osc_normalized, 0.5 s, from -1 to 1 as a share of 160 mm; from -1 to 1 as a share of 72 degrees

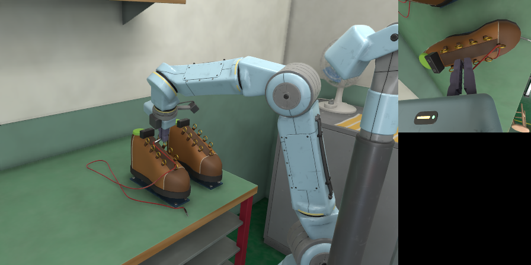R 521 106 192, 30 -22 -93, -95 1 -31, 5. Base. Camera -193 708 563, 64 -68 -36, -71 -70 5

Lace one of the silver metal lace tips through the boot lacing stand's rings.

[0.406, 0.138, 0.175, 0.135, 0.202, 0.034, 1.00, 0.000, 0.000, 0.000]
